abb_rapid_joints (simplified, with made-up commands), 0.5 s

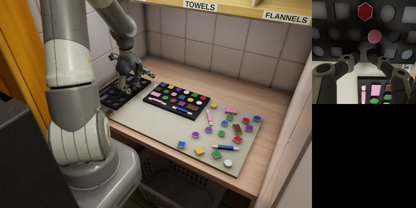R joints -43 28 -18 112 0 48 6, 504 232 43, 0 0 -100, 100 -4 0, 15, tips 0 -20 176, 30 125 157, 0 18 178, -30 125 157. Torso joints 728. Camera -145 -361 647, 64 45 -63, 55 -83 -4
MoveAbsJ [-42.6,28.2,-18.0,112.0,0.2,48.2,6.4], v10, fine, tool0;
g_MoveTo 15.2;
Set_thumb [0.0,-20.5,175.9];
Set_index [30.3,124.7,156.9];
Set_middle [0.0,18.0,178.1];
Set_ring [-30.3,124.7,156.9];
Set_torso [728.1];

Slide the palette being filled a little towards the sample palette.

MoveAbsJ [-41.0,27.2,-18.3,113.6,0.2,47.5,4.8], v50, fine, tool0;
g_MoveTo 15.1;
Set_thumb [0.0,-21.2,176.1];
Set_index [30.3,124.9,157.3];
Set_middle [0.0,18.4,178.2];
Set_ring [-30.3,124.9,157.3];
